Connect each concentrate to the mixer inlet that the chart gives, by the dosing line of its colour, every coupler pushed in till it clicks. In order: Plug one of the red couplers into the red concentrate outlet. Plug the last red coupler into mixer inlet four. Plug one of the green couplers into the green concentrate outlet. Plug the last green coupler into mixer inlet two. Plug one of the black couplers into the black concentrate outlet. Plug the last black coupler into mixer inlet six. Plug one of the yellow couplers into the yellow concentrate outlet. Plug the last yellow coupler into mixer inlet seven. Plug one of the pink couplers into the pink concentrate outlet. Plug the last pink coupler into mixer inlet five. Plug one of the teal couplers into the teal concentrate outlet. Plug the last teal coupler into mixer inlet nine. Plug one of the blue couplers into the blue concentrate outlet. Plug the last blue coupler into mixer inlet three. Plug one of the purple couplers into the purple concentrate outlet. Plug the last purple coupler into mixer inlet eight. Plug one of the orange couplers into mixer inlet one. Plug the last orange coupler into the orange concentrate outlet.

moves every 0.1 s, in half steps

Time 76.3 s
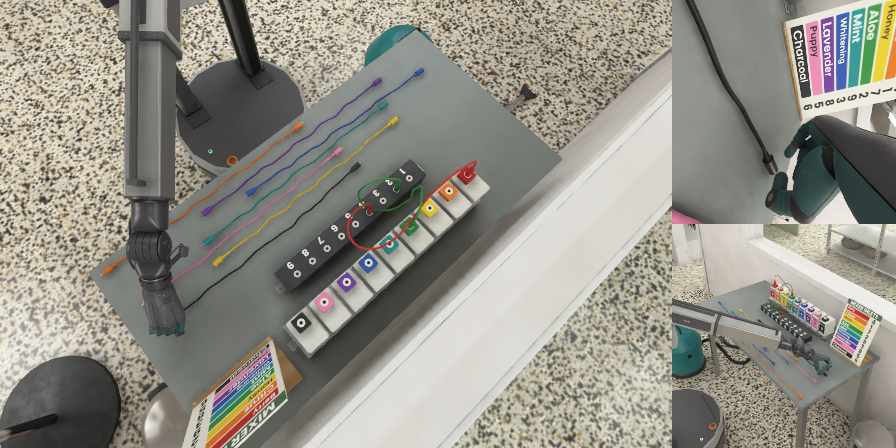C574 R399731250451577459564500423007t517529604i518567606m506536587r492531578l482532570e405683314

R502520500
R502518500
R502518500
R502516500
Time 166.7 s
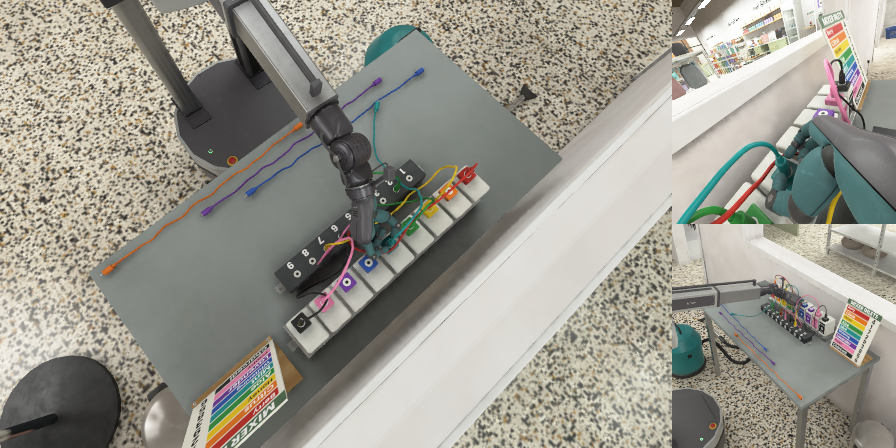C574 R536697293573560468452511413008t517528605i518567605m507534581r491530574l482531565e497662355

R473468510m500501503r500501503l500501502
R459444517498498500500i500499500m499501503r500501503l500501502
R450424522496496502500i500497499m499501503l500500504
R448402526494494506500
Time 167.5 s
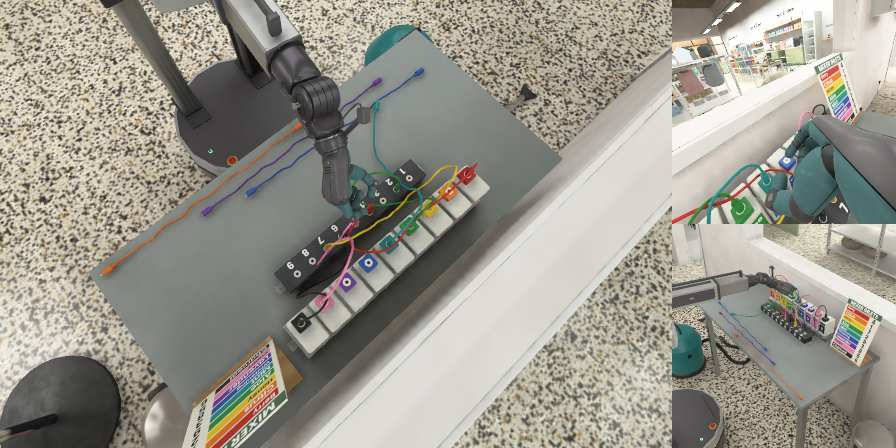C574 R521671307571565473462503407007t517529604i518567605m506536586r492531579l482532570e480638370

R515504621504456526500
R521516622502450526500
R523522622502446524500
R523526618502442524500
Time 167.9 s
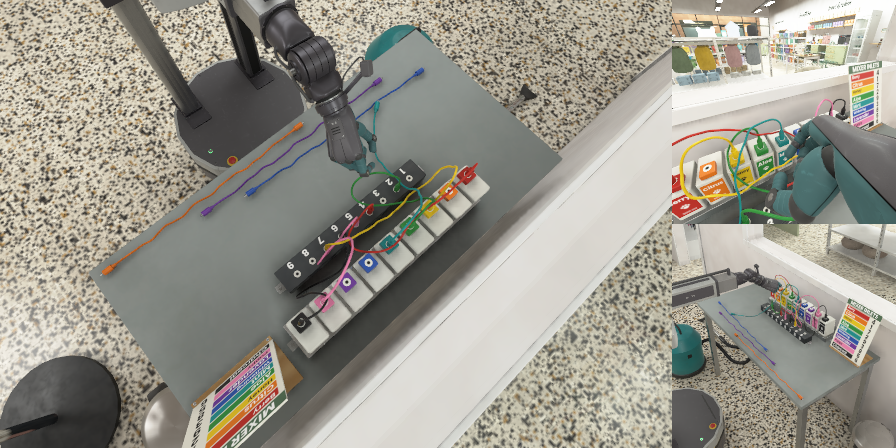C574 R525673337561579498497500400007t517529604i518567605m506536586r492531579l482532570e477635385

R525528616500438522500
R526530614499436518500
R526534612499436516500
R524538608499436512500
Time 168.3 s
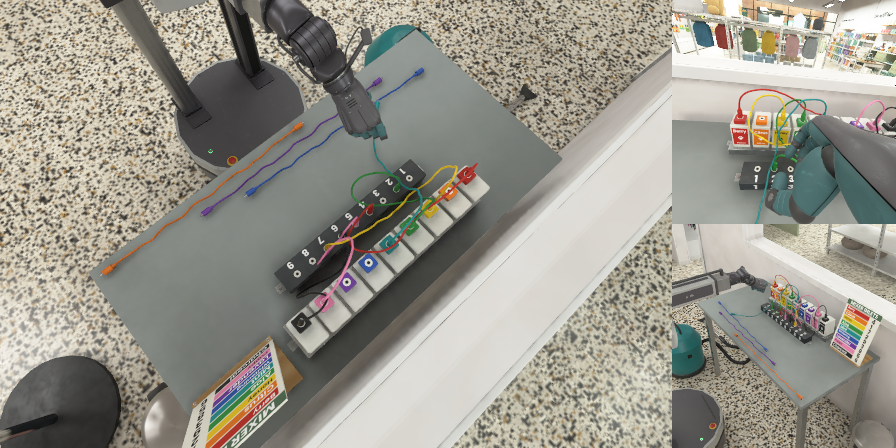C574 R529679361545587520539500408007t517529604i518567605m506536586r492531579l482532570e477637395

R524542604499434508500
R522548604498434504500
R522558604498434502500
R523572596500438500500
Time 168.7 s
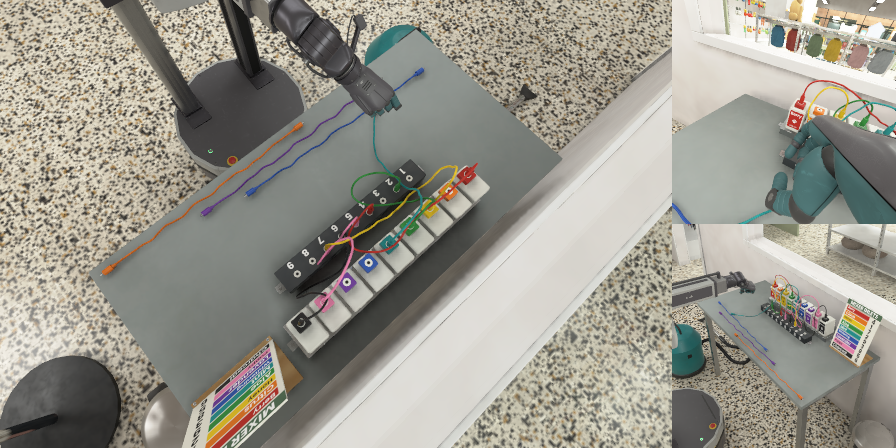C574 R534689384528590534576501435007t517529604i518567605m506536586r492531579l482532570e479643400

R520588584504442498500
R515608563506448496500
R511620539508456497500
R507622517510466497500
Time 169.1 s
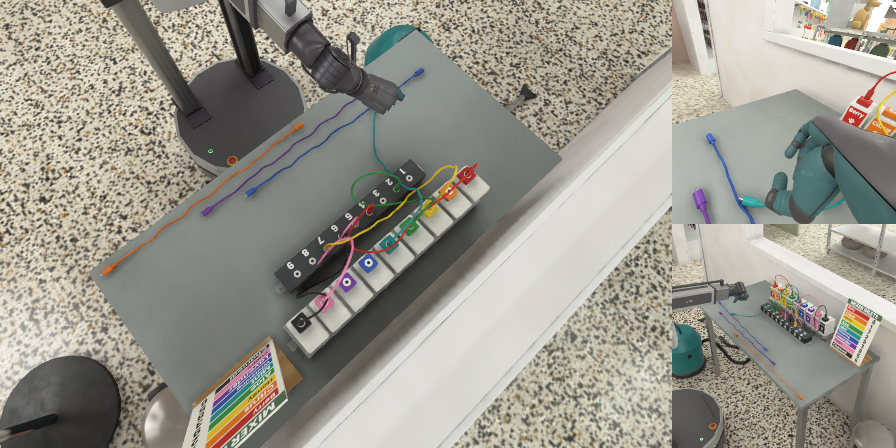C574 R537709399515588544595500467007t517529604i518567605m506536586r492531579l482532570e485661399

R502614504510474497500
R500592500506484498500
R500566498504494500500
R500536498
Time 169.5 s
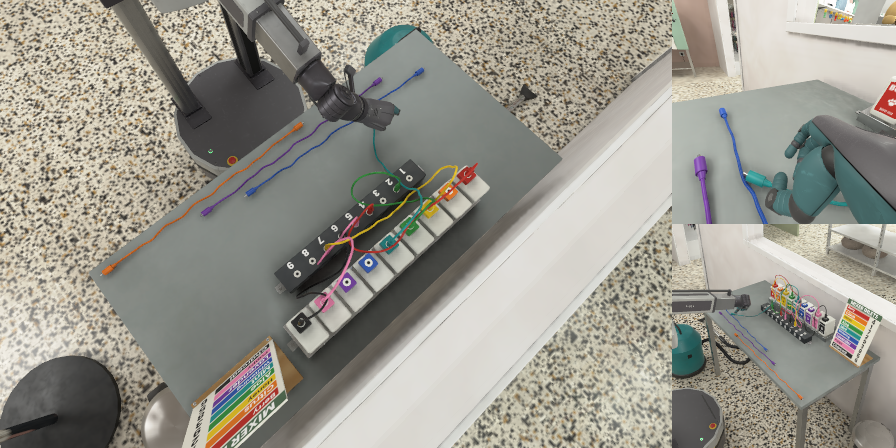C574 R537728400511586550598500480007t517529604i518567605m506536586r492531579l482532570e488679394

hold
hold
hold
hold
R499504520
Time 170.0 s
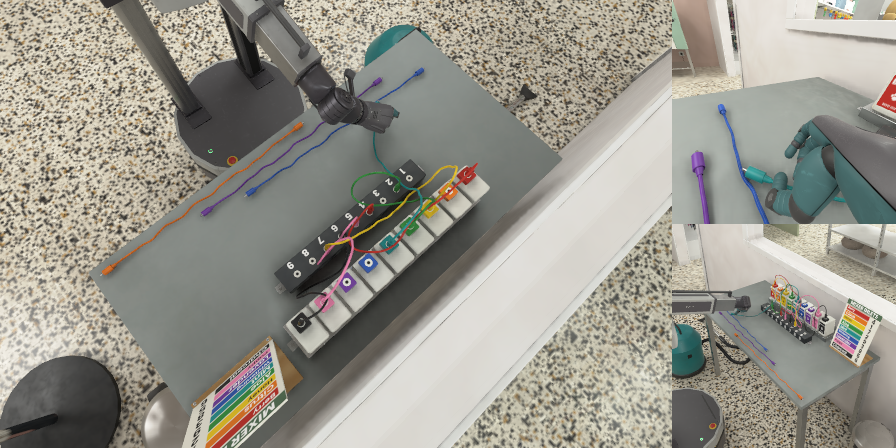C574 R537730400510586551598500479007t517529604i518567605m506536586r492531579l482532570e488680393

R499512540500502498500
R499522540500504500500
R498528522
R501522508
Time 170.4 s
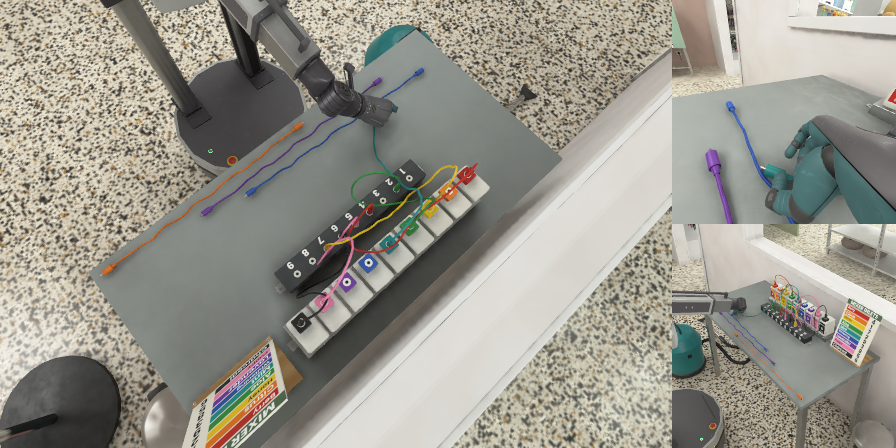C574 R537733406511586550597500478007t517529604i518567605m506536586r492531579l482532570e487683400

R506512500
R508506497
R508504497
R504504496
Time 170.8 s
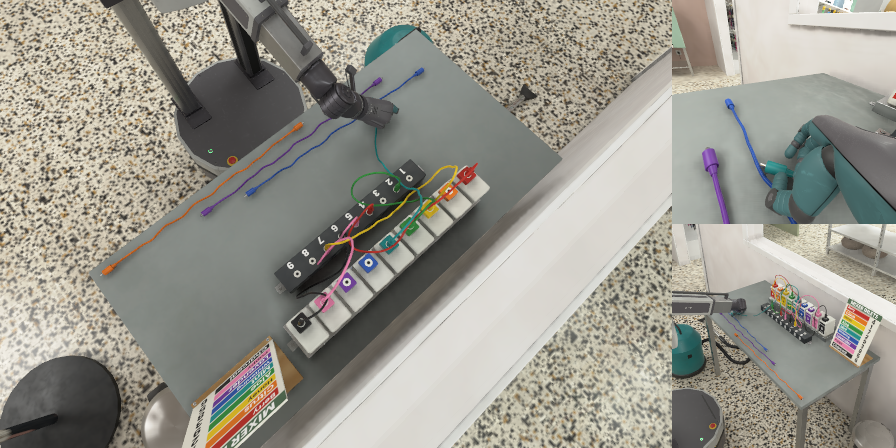C574 R538736407511586550597500478007t517529604i518567605m506536586r492531579l482532570e488685400

R502506498
R500508498
R500508498
R498506498
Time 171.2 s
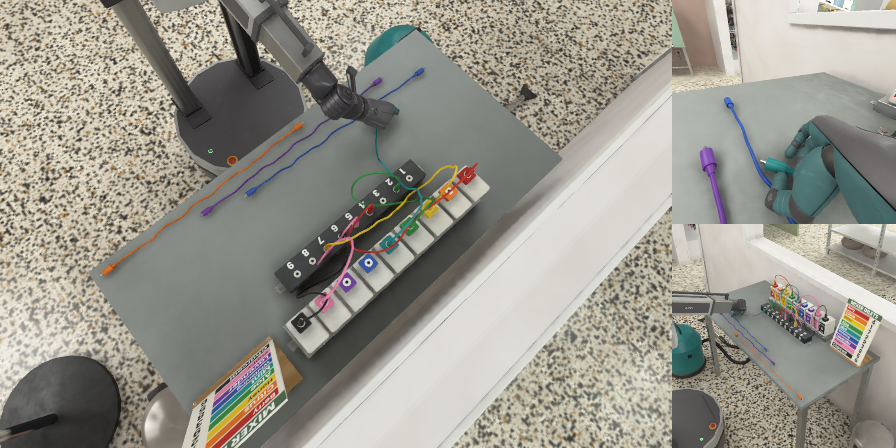C574 R539737407511586550597500478007t518529604i518567605m506536586r492531579l482532570e489686400

Rt500503500i501497500
Rt500505500i501495499
Rt499504500
Rt499504500i500495499
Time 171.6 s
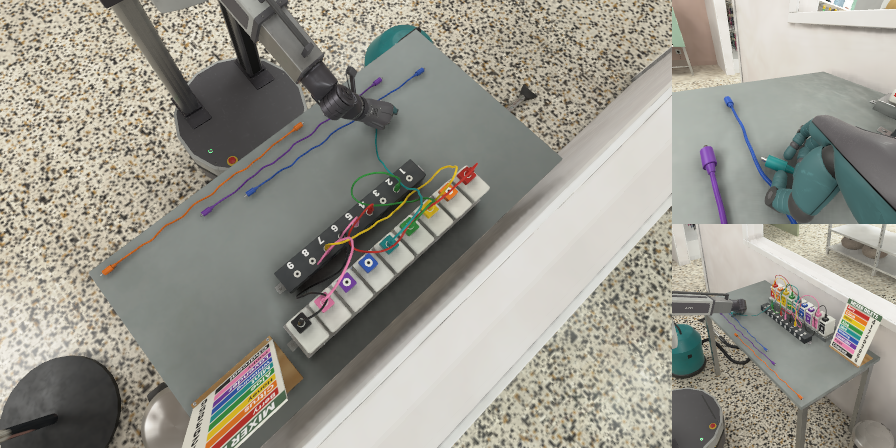C574 R538737407511586550597501478004t519531604i519563605m506536587r492531579l482532570e489686400

Ri500495499
Rt499498499
R502504498i501495499
Rt499506497i501495497m500499499r500499498l501500499
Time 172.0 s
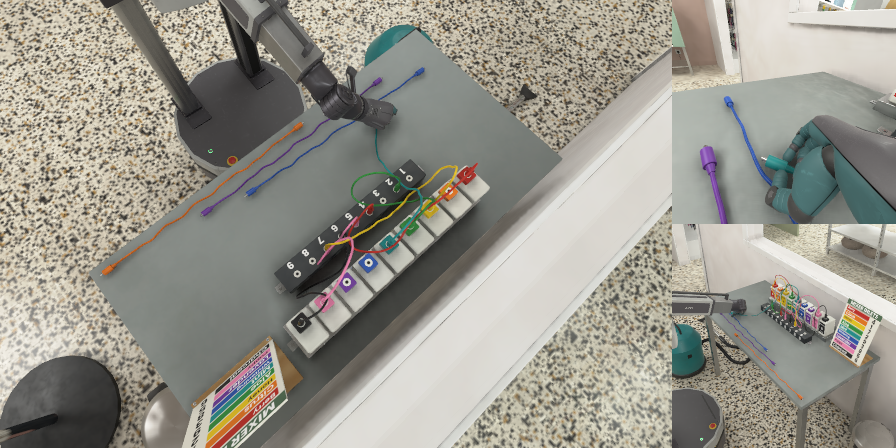C574 R538737407511586550597501478002t519531603i519558604m506536587r492531579l482532570e489686400

Rt500513496i502490494m500498496r500499496l501499497
Rt501518492i503487490l502499496
R500504498t501518492i503487491m500498496r500499496l502499496
Rt501518491i503486491m500498496r500499496l502500496
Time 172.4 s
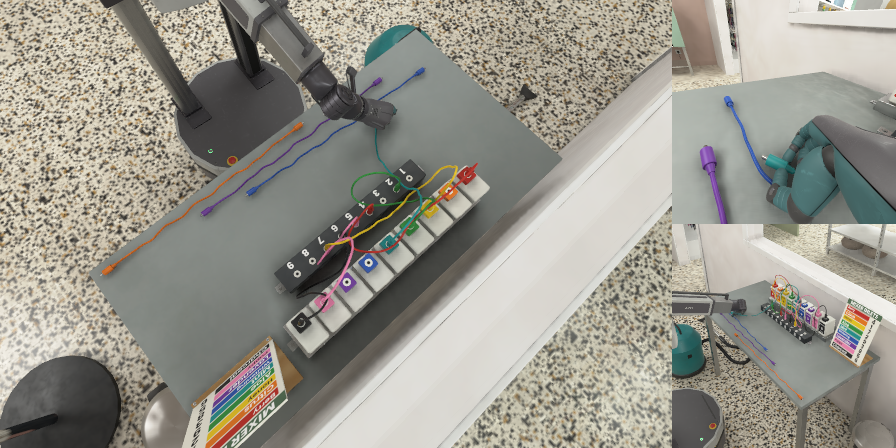C574 R538737407511586550597501478000t519533604i519556602m506535583r492530575l483531566e489686400

Rt501517490m500498496r500499496l501499496
Rt500517490i503486491m500499496r500499496l501499496
Rt500517489m500499496r500499496l501499496
Rt500517489m500499496r500499496
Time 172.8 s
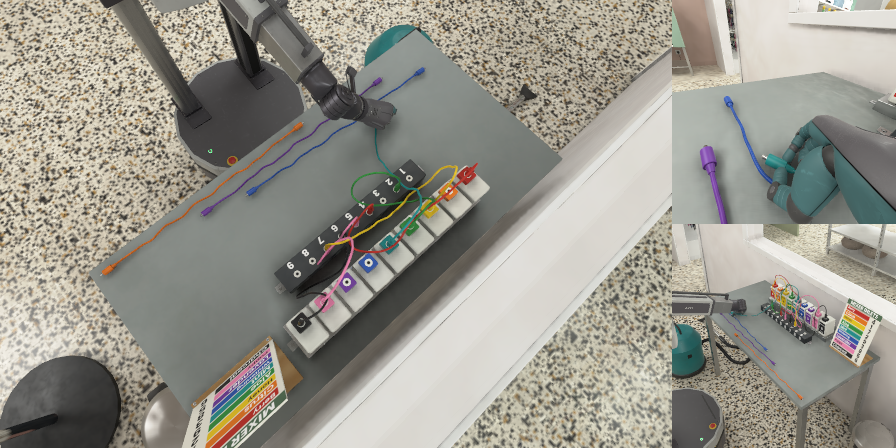C574 R538737407511586550597500478000t519535605i519557603m506533578r492529571l484530561e489686400

Ri503485490m500499496r500499496
Rm501499496r500499496l500501499
hold
Rm500500497r500500496l500501499
hold
R500492498
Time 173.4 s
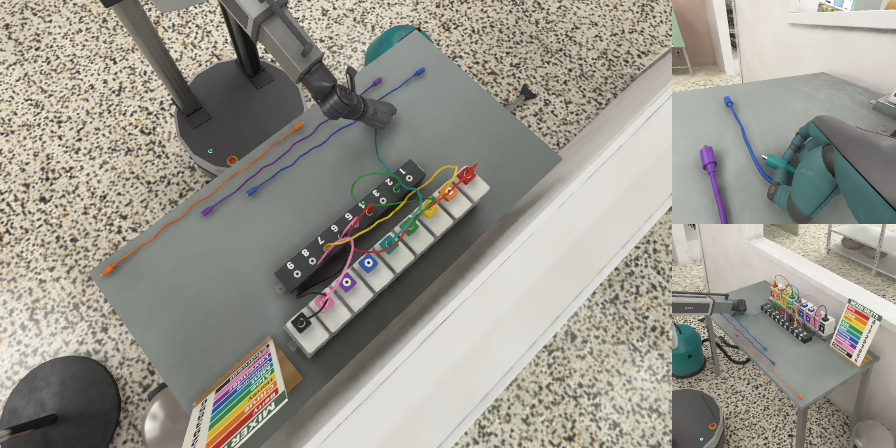C574 R538737407511586550597500478000t519535605i520557603m507532572r492528566l483531558e489686400

R500466498498500498500m500501498r500500497l500500499
R493438485492498493500
R479416464483496487500
R464416439475496482500
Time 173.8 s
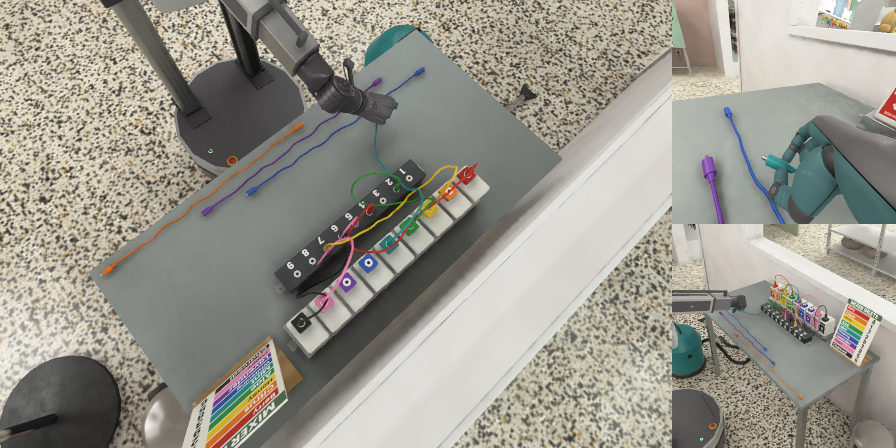C574 R538728404513587547598496479000t518535605i519557603m507533570r492528565l483531556e485676399

R452424418469496482500
R445442404465494483500
R440458393463494485500
R438470387461492487500
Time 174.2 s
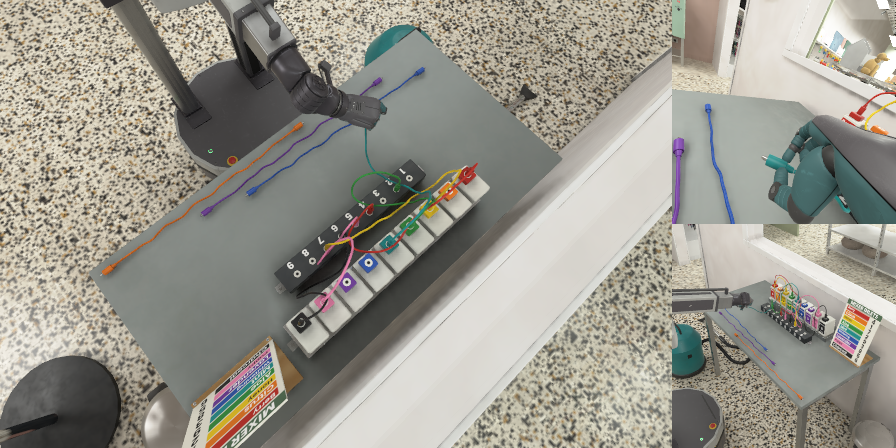C574 R528714387523594526597480485000t518535605i519557603m507533570r492528564l483531556e472666391

R436478385459490489500
R438484387457490491500
R436488387454490493500
R436490387452488494500
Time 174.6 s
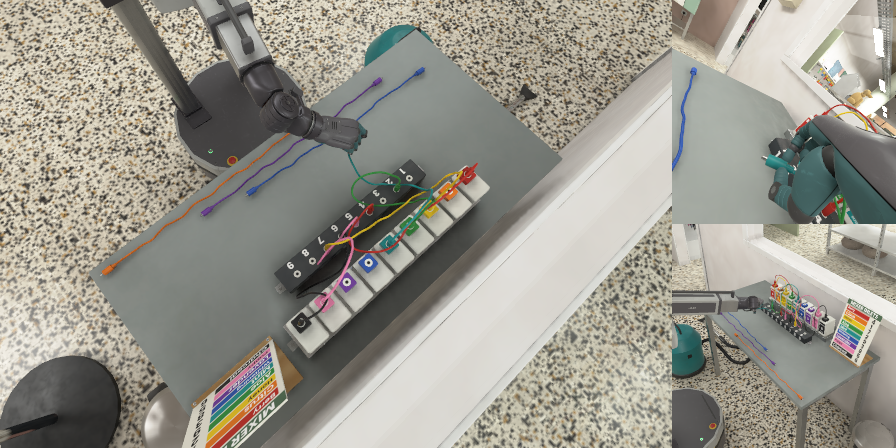C574 R513709360531595496595469501000t518535605i519557603m507533570r492528564l483531556e460664379

R438492387452486496500
R438492387452486498500
R438494385452488500500
R440496387452490502500
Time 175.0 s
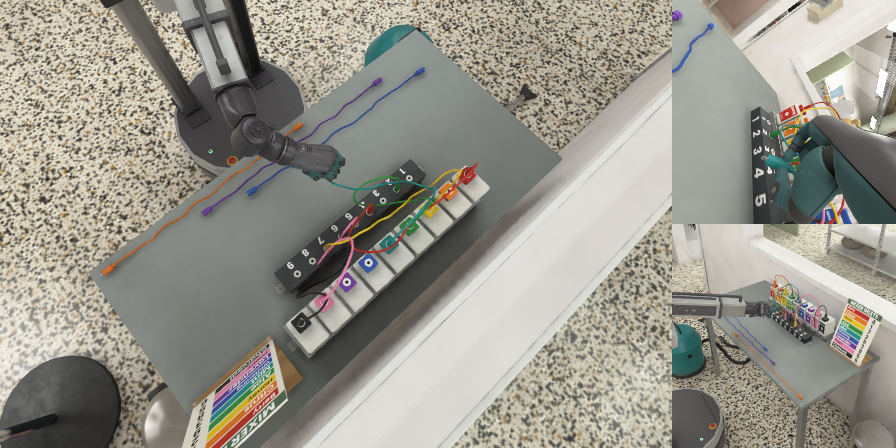C574 R500707336534588468594472521000t518535605i519557603m507533570r492528564l483531556e449664365

R440498385454490503500
R442500385456488505500
R443500381457490507500
R447504380459492507500
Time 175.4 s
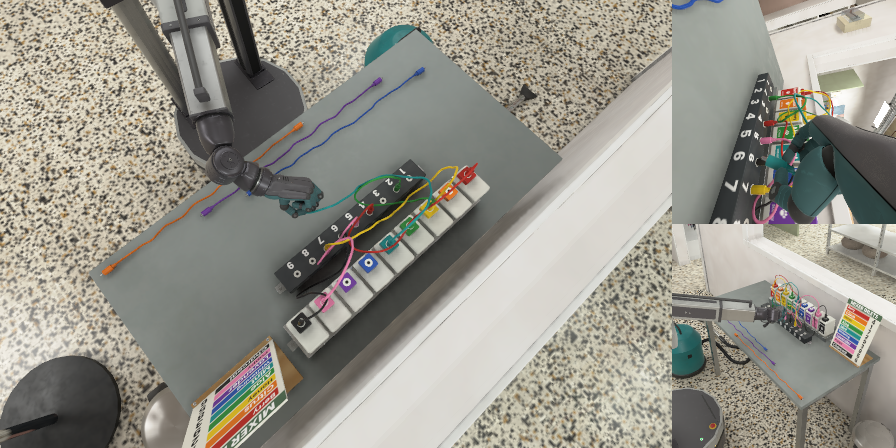C574 R487706311535575444592484536000t518535605i519557603m507533570r492528564l483531556e439665349

R451508380464492505500
R465518383469492506500
R484528391475492506500
R505534412484494505500
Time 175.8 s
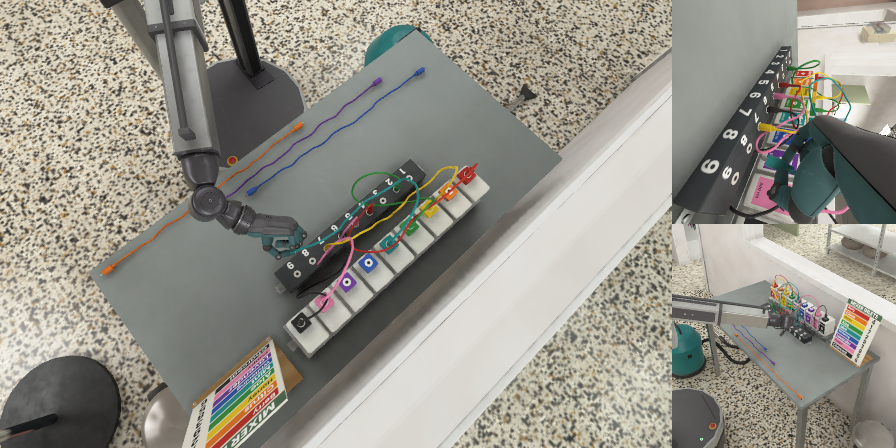C574 R480709286537562431589497545000t518535605i519557603m507533570r492528564l483531556e433670330

R517534435492496503500
R517526461
R511512485
hold
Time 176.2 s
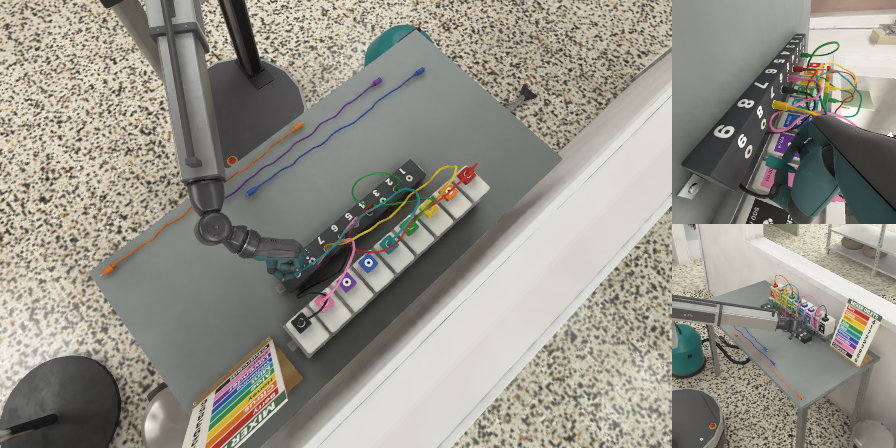C574 R482714277537560430589500546000t518535605i519557603m507533570r492528564l483531556e436675321

hold
hold
R500500500
hold
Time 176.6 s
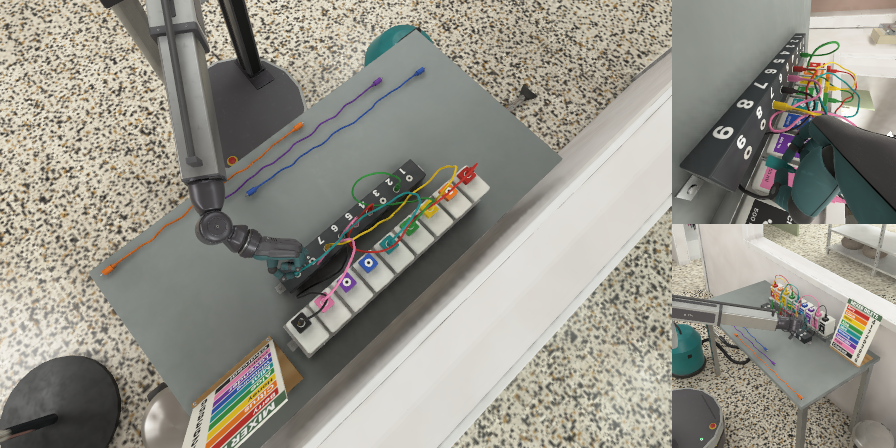C574 R482714277537560429589500546000t518535605i519557603m507533570r492528564l483531556e436675321

hold
hold
hold
R500514506486500493500
R497526510477500488500
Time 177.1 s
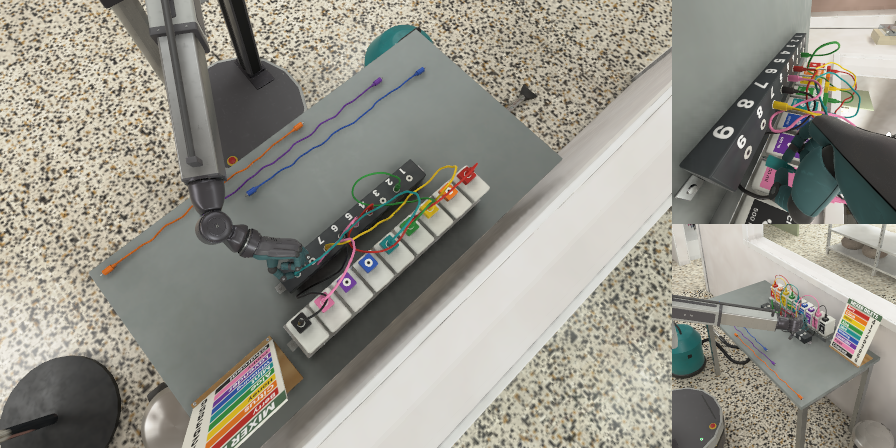C574 R482714277537560429589500546000t518535605i519557603m507533570r492528564l483531556e436677322

R495522508483500491500
R498508502492500495500
hold
hold
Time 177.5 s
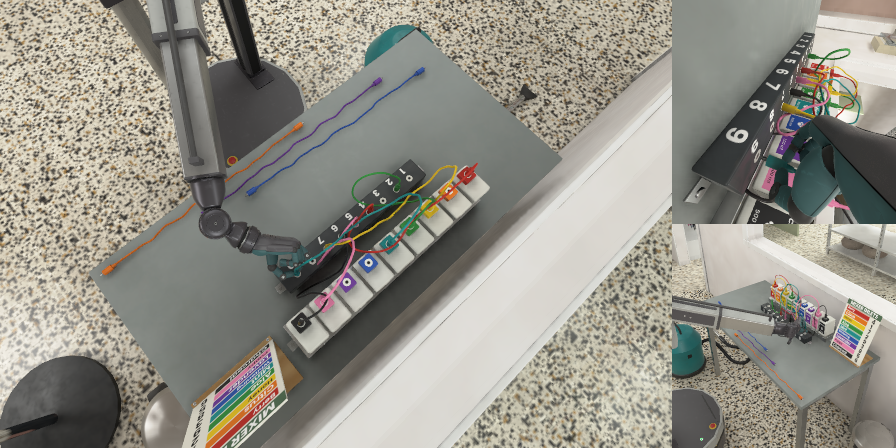C574 R482718278540549423589500546000t518535605i519557603m507533570r492528564l483531556e434682326

hold
R502500500
R504502498
R504504498
R502508500
R500510500t502517488r499501498
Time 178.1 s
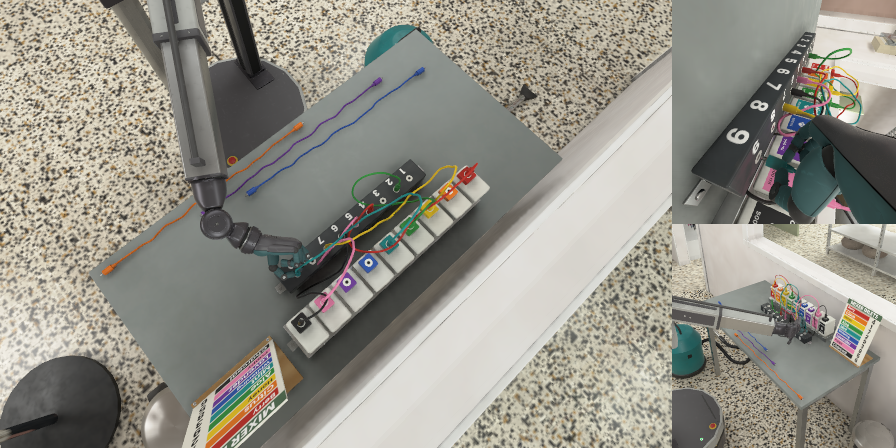C574 R482718278540549423589500546000t518535605i519557603m507533570r492528564l483531556e434683325

R500510498
R498510498
R498512500
R500510500
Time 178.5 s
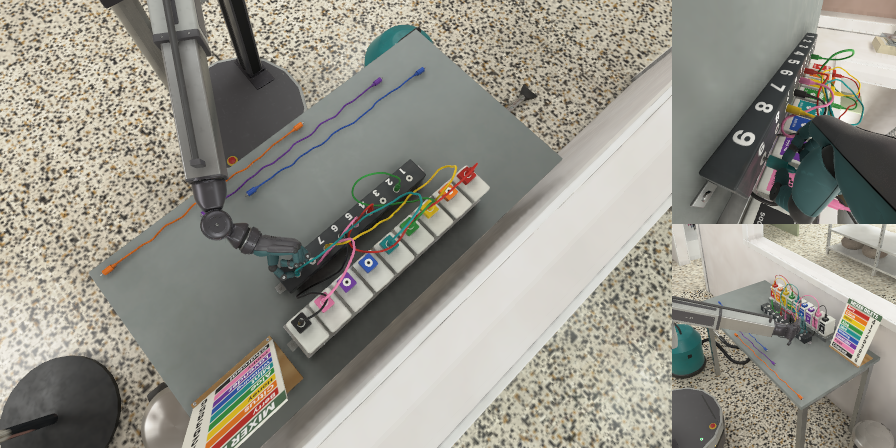C574 R482720278540549423589500546000t517535605i519557603m507533570r492529564l483531556e434684325

hold
hold
R502510496t504519486i504483487r500500499
R502514496t504521485i504482486
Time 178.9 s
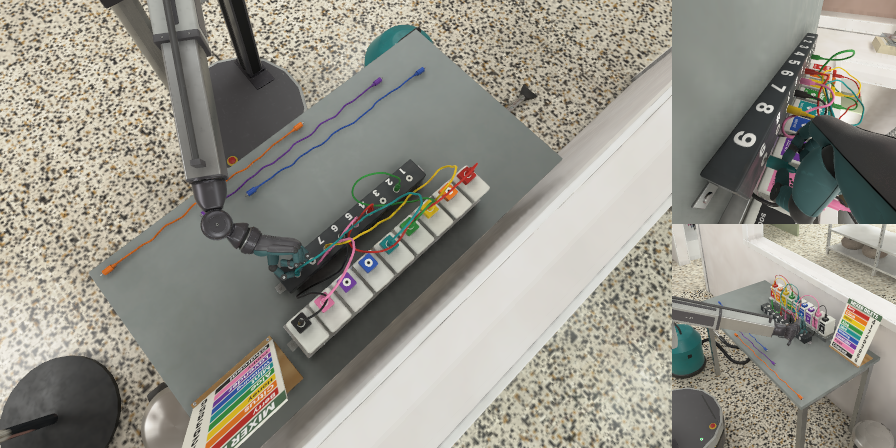C574 R482720278540549423589500546000t516535605i519557603m507533570r492529564l483531556e434685325

R502518496i504481486
R502520496t505521484
R502520496
R502518496
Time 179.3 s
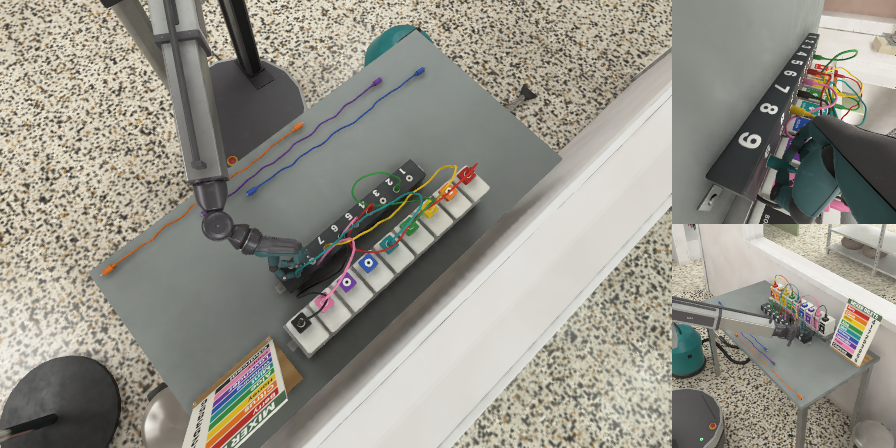C574 R482722278540550423589500546000t516535605i519557603m507533570r492529564l483531556e434686325

hold
Rt504521485
hold
hold
R502510498t502512493i502490493
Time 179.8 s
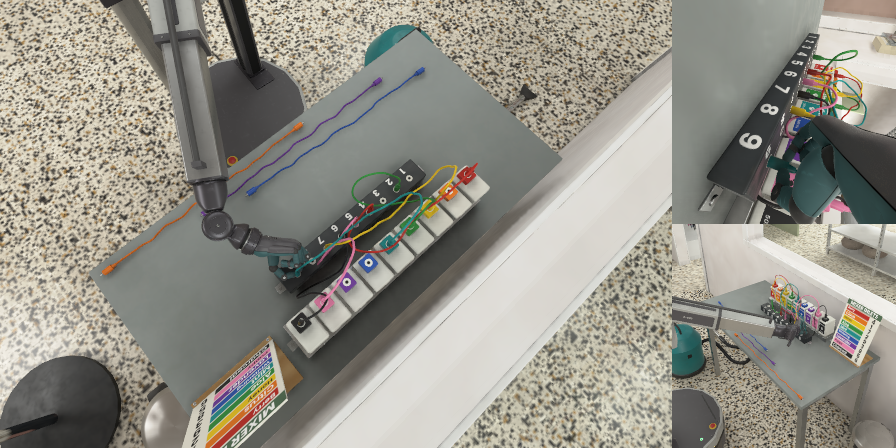C574 R482722278540550423589500546000t516535605i519557603m507533570r492529564l483531556e434686325

R502504500t501500500i501500500r500500499
R502502500t500499500i499501500r500500501
R502502500i499501500r499500500
Rt500499499r500500499
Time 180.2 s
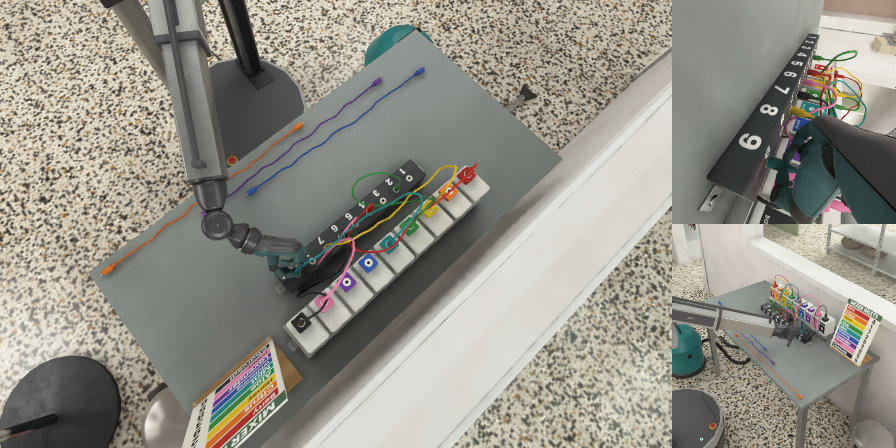C574 R482722279540550423589500546000t516534606i519559604m507533570r492529564l483531556e434686326

R500498500t501499499i500501500r500500499
R495488512t500495500i499505501m500500501r501500500l500500501
R486476527t501492500i498509502m500502505r500501505l500500506
R476454546504504504500t501494500m500501510r499501506l500499507
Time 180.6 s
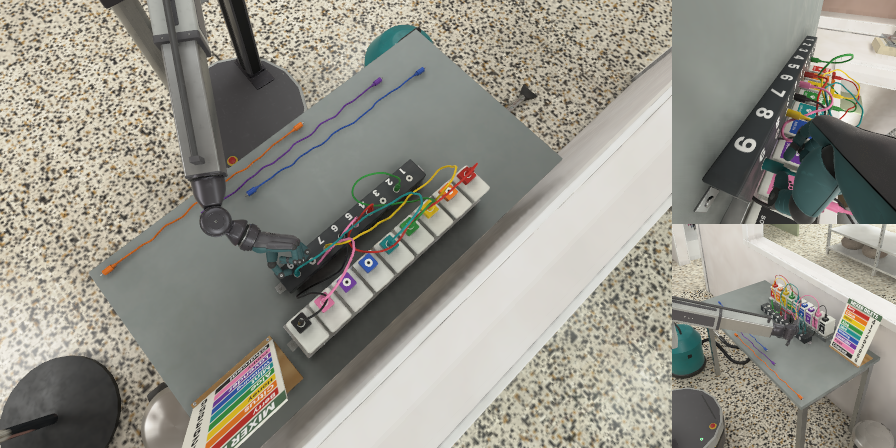C574 R481720280540550423589500546001t516531605i519561604m507533571r493529565l483530557e433684329

R470436558511508509500t501499499i499504501m499502512l500501507
R471420560523520516500m499501507r499502508l500501505
R474418556532534522500t501502499i500499500m500502504
R472440558536542527500m500501503r500500504
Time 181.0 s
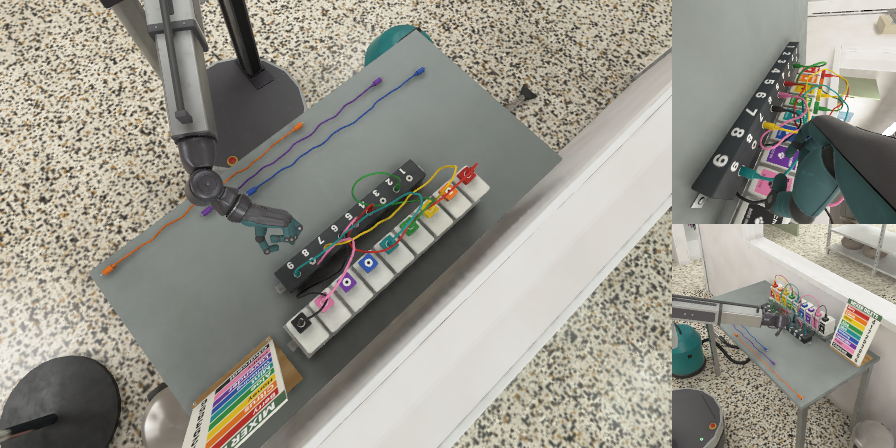C574 R474705294524564427594503534008t517528605i518567605m506535582r491531575l482531565e433664342

R466468558536548525500m500501503r500501503l500501506
R466488556530554522500m500501503
R468500556525558520500t500501500m500501503
R468506556517560515500l500501502
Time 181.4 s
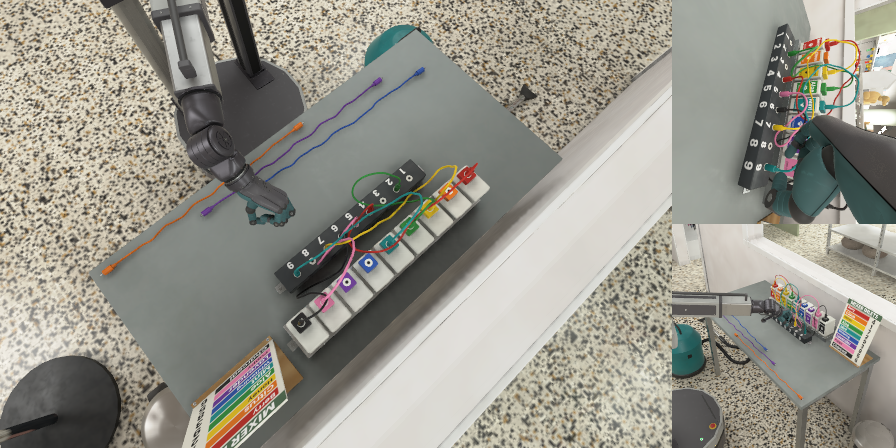C574 R466701306488580441599514500008t518529604i518567605m507536585r491532578l482532570e439652357

R466510554511562513500
R466514554505562510500
R466518554499564508500
R464522555492564503500
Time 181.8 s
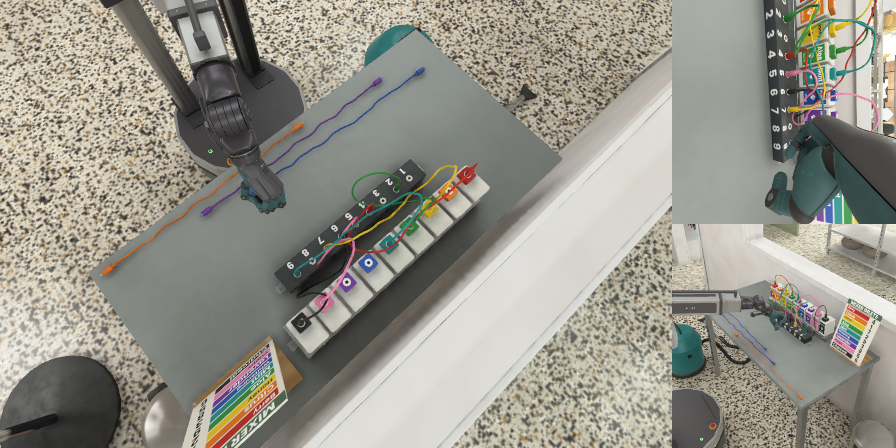C574 R459703317463581454591521463007t518529604i518567605m506536587r491532579l482532570e444652372

R460526557484562499500
R455540565476560494500
R455556565473556492500
R464576553477542490500
